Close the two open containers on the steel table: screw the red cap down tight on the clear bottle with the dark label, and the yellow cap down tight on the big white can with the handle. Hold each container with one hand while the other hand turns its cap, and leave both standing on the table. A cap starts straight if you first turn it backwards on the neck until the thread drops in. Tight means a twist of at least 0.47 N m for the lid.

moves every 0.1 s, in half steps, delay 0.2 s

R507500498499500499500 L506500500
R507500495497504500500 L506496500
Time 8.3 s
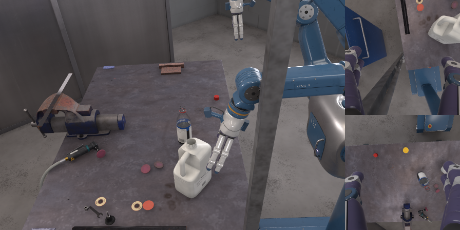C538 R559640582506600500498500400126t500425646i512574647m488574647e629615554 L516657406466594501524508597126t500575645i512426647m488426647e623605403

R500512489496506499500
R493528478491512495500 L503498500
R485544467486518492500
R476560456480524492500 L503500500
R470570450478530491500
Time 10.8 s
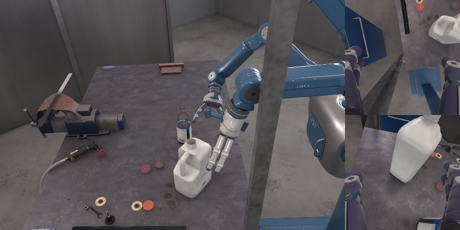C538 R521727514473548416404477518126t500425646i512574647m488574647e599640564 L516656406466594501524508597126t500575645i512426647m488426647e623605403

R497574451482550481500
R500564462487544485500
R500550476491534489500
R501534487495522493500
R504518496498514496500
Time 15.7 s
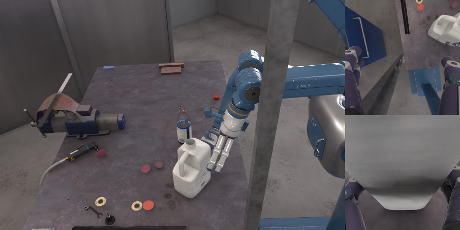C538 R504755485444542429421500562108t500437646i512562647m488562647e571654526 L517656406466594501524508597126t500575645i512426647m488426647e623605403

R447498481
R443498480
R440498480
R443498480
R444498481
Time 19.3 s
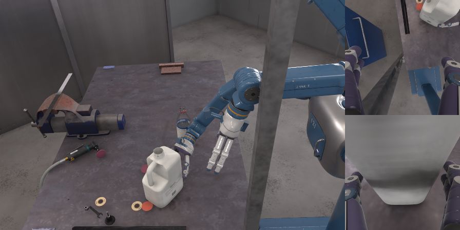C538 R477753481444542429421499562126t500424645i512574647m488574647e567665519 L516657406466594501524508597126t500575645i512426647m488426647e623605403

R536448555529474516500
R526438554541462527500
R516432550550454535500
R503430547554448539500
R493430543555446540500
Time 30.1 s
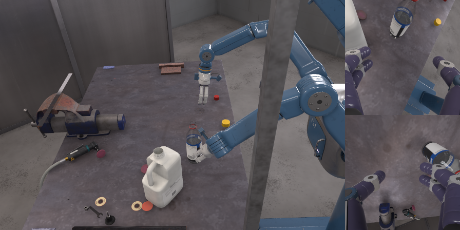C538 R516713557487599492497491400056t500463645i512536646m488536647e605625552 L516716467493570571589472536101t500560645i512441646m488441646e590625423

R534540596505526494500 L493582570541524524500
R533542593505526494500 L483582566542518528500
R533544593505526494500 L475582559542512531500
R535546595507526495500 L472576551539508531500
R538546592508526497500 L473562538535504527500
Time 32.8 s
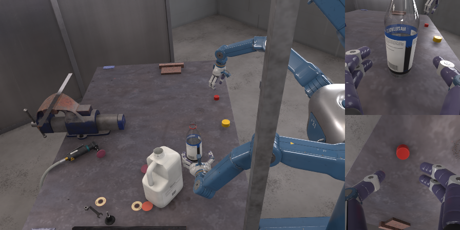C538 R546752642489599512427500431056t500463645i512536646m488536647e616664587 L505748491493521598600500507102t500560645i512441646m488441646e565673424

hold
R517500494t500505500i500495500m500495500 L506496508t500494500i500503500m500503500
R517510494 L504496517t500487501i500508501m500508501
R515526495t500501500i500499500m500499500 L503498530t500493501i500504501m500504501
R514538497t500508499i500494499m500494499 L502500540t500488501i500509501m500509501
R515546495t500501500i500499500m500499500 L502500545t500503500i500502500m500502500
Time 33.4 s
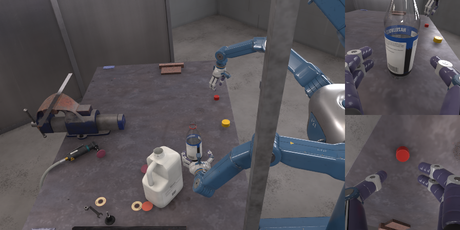C538 R546755642489599512427500432049t500466645i512532647m488532647e614665587 L504749495493521598600500507087t500551646i512446647m488446647e565675425

R514548494t500508499i500494499m500493499 L503500547t500496500i500507500m500507500
R514544494t500498500i500501500m500501500 L507500545t500508499i500496499m500496499
R514538494 L507500542
R513526495t500497501i500502501 L510500536
R513518495 L510498531
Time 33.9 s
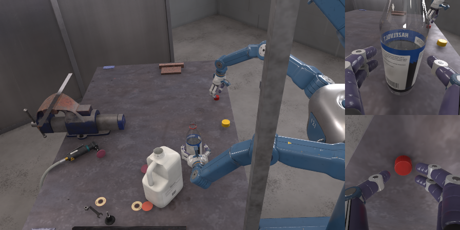C538 R546769642489599512427500432043t500470645i512530646m488530646e608672585 L502750507494521598600500507088t500553646i512448647m488448647e566681431

R513508495 L512496522
R513502495 L513496512
L513496504
hold
hold
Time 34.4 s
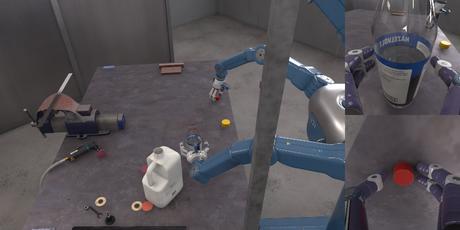C538 R546774642489599512427500432046t500468646i512531647m488531646e606674584 L502751512493521598600500507092t500556646i512446646m488446646e567684433

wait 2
Rt500512500i500488500m500489500 Lt500486500i500512500m500512500
hold
Rt500512500i500487500m500488500 Li500512500m500512500
Ri500494500m500494500 Li500512500m500512500
Rt500507497i500495498m500496498 Lt500501500i500504500m500505500
Rt500520491i500486494m500487495 Lt500486499i500513499m500514499
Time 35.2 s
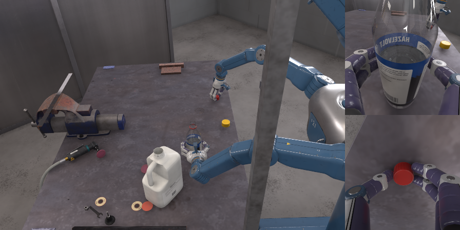C538 R546774642488599512427500431028t500477647i512522648m488522647e606674584 L502751512493521598600500507070t500545646i512457647m488456647e567684433

Rt500531484i500477490m500477491 Lt500471494i500521496m500523496
Rt500532483i500474489m500475490 Lt500467493i500524496m500525496
Rt500532483i500473489m500474489 Lt500464491i500529494m500531494
Rt500531484 Lt500464490i500530493m500532493
L514494499501502499500
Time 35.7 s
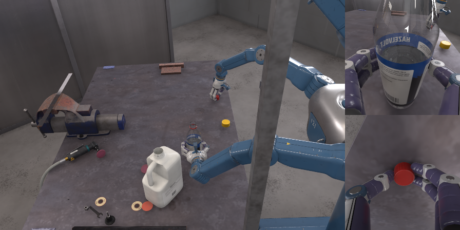C538 R546774642489599512427500432024t500480645i512521646m488522646e606674584 L502751512493521598600500507067t500543645i512460646m488458646e567684433

hold
hold
R512484492
R512474490
R508462483501500499500
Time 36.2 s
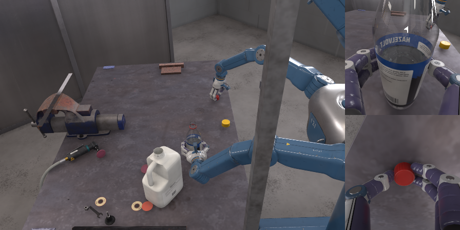C538 R546774642489599512427500431024t500480645i512521646m488522646e606674585 L502751512494521598600500507067t500543645i512460646m488459646e567684433

R503452473500498497500
R494446456500494497500
R485446443498490496500
R476448429497486494500
R471450419496482496500
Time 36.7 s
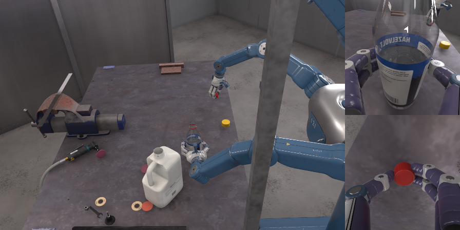C538 R541763633489599511431501428024t500480645i512521646m488522646e610665585 L502751512494521598600500507066t500543645i512460646m488458646e567684433

R471450416496480496500
R471448416496480499500
R473446418496480499500
R476444420496480499500
R477444419496478502500
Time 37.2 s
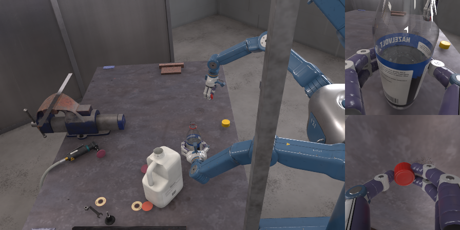C538 R531751613490599507444500417024t500480645i512521646m488522646e607653579 L502751512494521598600500507066t500543645i512460646m488458646e567684433

R478444417497478503500
R480444419496480502500
R480442419496480502500
R481444420496480504500
R481442417496480504500
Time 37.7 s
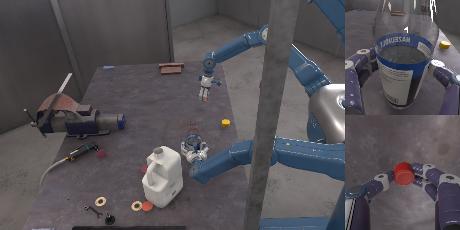C538 R522737590488599502463497407024t500480645i512521646m488522646e604641569 L502751512494521598600500507066t500543645i512460646m488458646e567684433

R481444417497480503500
R480444416499480504500
R480446413497480506500
R480450413497480506500
R477452413500480506500
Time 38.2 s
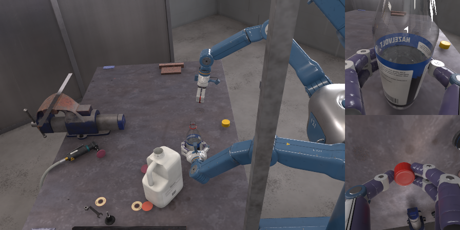C538 R514722567484599498482495402024t500480645i512521646m488522646e602629555 L502751512494521598600500507066t500543645i512460646m488458646e567684433

R477454410500482506500
R475460406500482506500
R474464405502480507500
R472470403502480507500
R474476405502482507500
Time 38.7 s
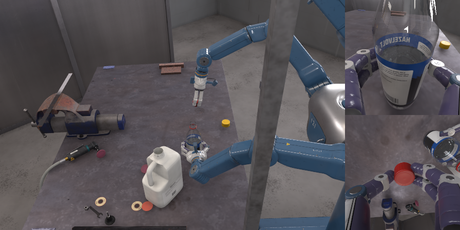C538 R506710539480598497502497400024t500480645i512521646m488522646e598621535 L502751512494521598600500507066t500543645i512460646m488458646e567684433

R475482409503484506500
R480488422502486504500
R486492444499490504500
R493496466499494504500 L514494499
R499498486499496501500
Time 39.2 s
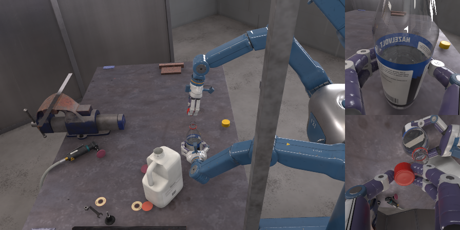C538 R500706519477597497515500401024t500480645i512521646m488522646e595621517 L502751512494521598600500507066t500543645i512460646m488458646e567684433

hold
hold
hold
hold
R506496500
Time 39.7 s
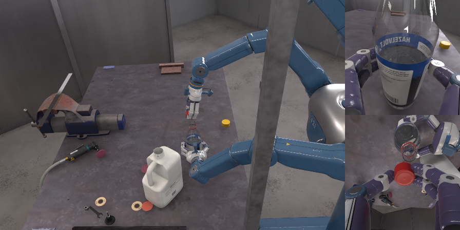C538 R499706516477597496517500401024t500480645i512521646m488522646e595621516 L502751512494521598600500507066t500543645i512460646m488459646e567684433

hold
hold
Rt500530485i500473488m500473489
hold
hold
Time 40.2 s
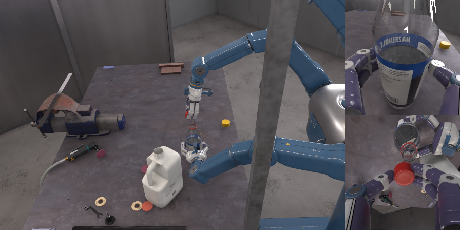C538 R499706516477597496517500401024t500480645i512521646m488522646e595621516 L502751512494521598600500507066t500543645i512460646m488458646e567684433

R510500498500500497500
R514504494500500494500
R517510491501500493500
R518516489500500492500
R518520489498496493500
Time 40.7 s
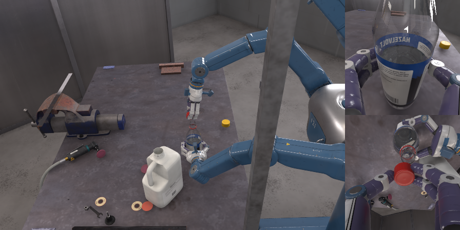C538 R500707515480598496517500401024t500480645i512521646m488522646e594621515 L502751512494521598600500507066t500543645i512460646m488458646e567684433

R512520492500492494500
R508516497500486497500
R504512498500480500500
R506510500500474500500
R506508500500470500500
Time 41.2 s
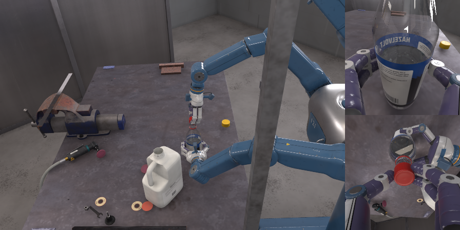C538 R502713513485599494527498404024t500480645i512521646m488522646e592623515 L502751512494521598600500507066t500543645i512460646m488458646e567684433

R504506501500468500500
R503506500500468500500
R504508498500468500500
R506508500499468501500
R506506500499472501500
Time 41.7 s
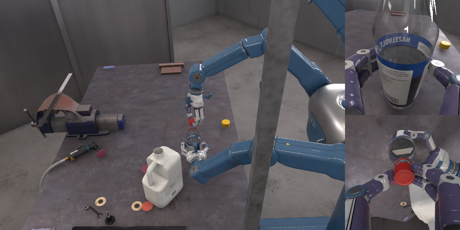C538 R502716513488599490554498416024t500480645i512521646m488522646e590625516 L502751512494521598600500507066t500543645i512460646m488458646e567684433

R506504500501476501500
R506502500501482501500
R506500500500490500500
R506500500 Lt500465492
hold
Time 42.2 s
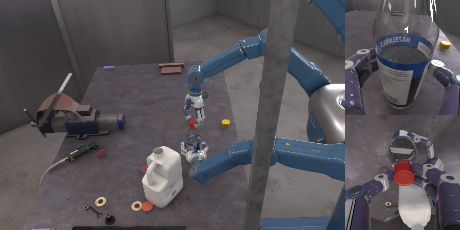C538 R502717513489599488569498428024t500480645i512521646m488522646e588626518 L502751512493521598600500507067t500543645i512460646m488458646e567684433

hold
R506500500500528500500
R507500498500558500500
R510500498501582501500
R508500497501600501500
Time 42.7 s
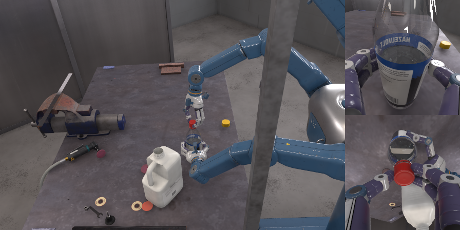C538 R502717513488599490553498415024t500480645i512521646m488522646e589626517 L502751512494521598600500507067t500543645i512460646m488458646e567684433

R508500497501608501500
R507500495500608500500
R506500497500608500500
R506500497500608500500
R505500494501610501500
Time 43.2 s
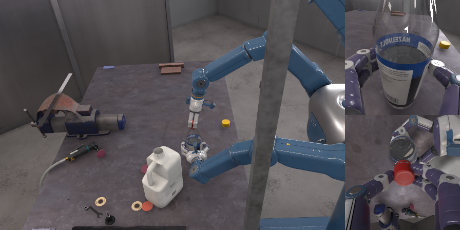C538 R503717513485599505460498408024t500480645i512521646m488522646e591624509 L502751512494521598600500506067t500543645i512460646m488458646e567684433

R505500494501608501500
R504500496500608500500
R503500497500610500500
R503500497500610500500
R504500496500608500500
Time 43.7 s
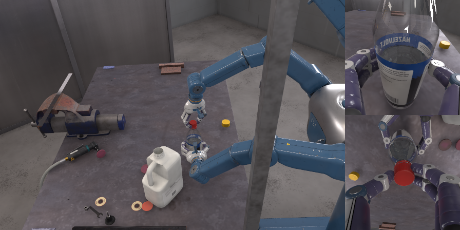C538 R503717512496599516401498486024t500480645i512521646m488522646e586629505 L502751512494521598600500506067t500543645i512460646m488459646e567684433

R504500498500606500500
R506502500500610500500
R510506501500610497500
R513508501500606497500
R516510501501600496500
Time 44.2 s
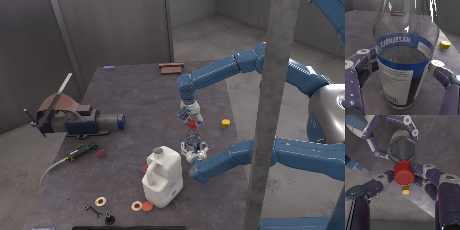C538 R502718512512599512436499577024t500480645i512521646m488522646e579638508 L502751512494521598600500506067t500543645i512460646m488459646e567684433

R517510502501588496500
R518510501501576496500
R520512502500566497500
R521512501500552497500
R521510501498544496500
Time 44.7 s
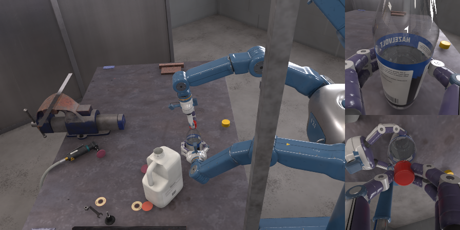C538 R501718512517599500509498600024t500480645i512521646m488522646e576642512 L502751512494521598600500507067t500543645i512460646m488459646e567684433

R521510501498534496500
R520510502501526496500t500530486m500473488
R520510499501524496500
R520510499500524497500
R518510501500522497500
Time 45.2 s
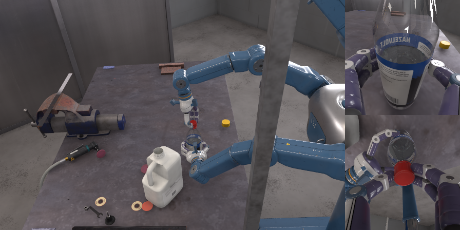C538 R502718512516599495540498592024t500480645i512521646m488521646e577641514 L502751512494521598600500506066t500543645i512460646m488459646e567684433

R518510501500524497500
R518508501500524497500
R518508501500524497500
R516508501500526497500
R516508501500526497500
